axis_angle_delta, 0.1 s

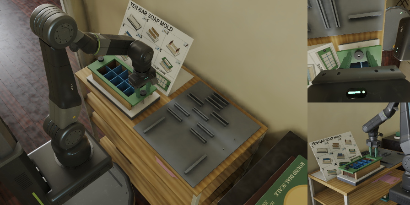R 424 -31 832, 0 0 -100, -100 2 0, 45. Base. Camera -101 -710 1824, 41 47 -78, 75 -66 0

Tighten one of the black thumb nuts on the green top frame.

position: 0.0 0.1 0.1; rotation: 0.10 -0.98 -0.16 0.1; gripper: 0.5
base: 0.0 0.0 0.0
